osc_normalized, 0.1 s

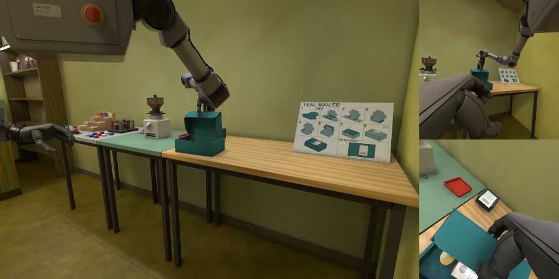R 462 -520 984, -16 19 -97, 62 -74 -25, 54, tips 15 12 125, 24 81 126, 5 81 126, -14 80 122, -35 80 109. L 214 121 933, -47 -64 -61, -48 76 -44, 48, tips 15 -16 124, 23 -79 125, 5 -78 125, -14 -79 122, -35 -79 109. Base. Camera -703 -92 1110, 91 -37 -21, -38 -93 -2

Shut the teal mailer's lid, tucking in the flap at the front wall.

[-0.013, 0.015, -0.013, -0.076, -0.061, 0.003, 0.04, 0.000, 0.006, -0.003, -0.003, -0.015, -0.003, 0.000, -0.006, -0.003, 0.000, 0.000, 0.000, 0.001, -0.009, 0.000, 0.000, 0.000, 0.000, 0.000, 0.000, 0.000, 0.00, 0.000, 0.000, 0.000, 0.000, 0.000, 0.000, 0.000, 0.000, 0.000, 0.000, 0.000, 0.000, 0.000, 0.000, 0.000, 0.000, 0.000, 0.000]
